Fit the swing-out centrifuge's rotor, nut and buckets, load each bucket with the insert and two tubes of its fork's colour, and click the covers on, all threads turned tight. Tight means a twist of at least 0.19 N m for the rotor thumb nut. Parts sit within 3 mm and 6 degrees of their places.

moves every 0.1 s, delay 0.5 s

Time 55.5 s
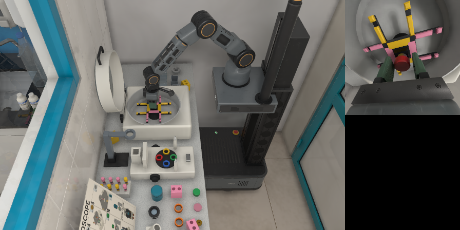C549 R469777513500600501505501400044e530673536

R500500500500532500500
R500500500500546500500
R500500500500555500500
R500500500500558500500
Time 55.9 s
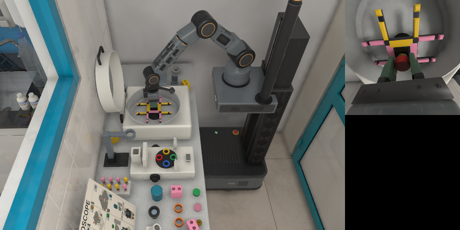C549 R469777513500600500510500400033e530673536

R500500500500559500500
R500500499500560500500
R500500499500560500500
R499500499500560500500
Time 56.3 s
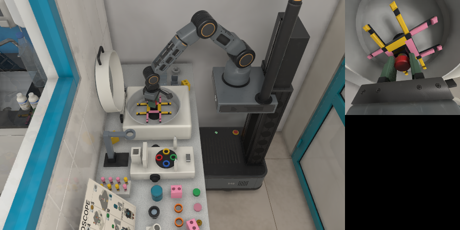C549 R469777513500600500450500413032e530673536

R499500499500560500500
R499500499501560501500
R499500499501560500500
R499500499500559500500
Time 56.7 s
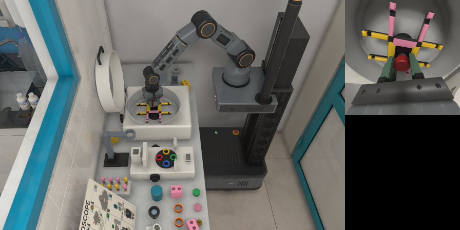C549 R469778513500600500400500493032e529673536

R499500499500560501500
R498500499501560501500
R498500500501560500500
R498500500501560500500
